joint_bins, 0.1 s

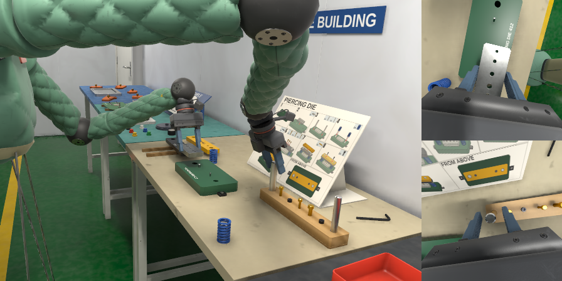R joints 100 47 -122 110 -118 55 74, 802 -242 966, 41 0 -91, 1 -100 0, 45. L joints 33 29 -38 115 -118 100 -37, 669 72 951, -2 -38 -92, -100 5 0, 56. Torso joints 780. Base. Camera 140 -1060 1315, 46 85 -26, 88 -46 4

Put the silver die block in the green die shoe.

128 128 128 128 128 128 128 104 131 122 124 124 124 128 130 106 128 128 128 128
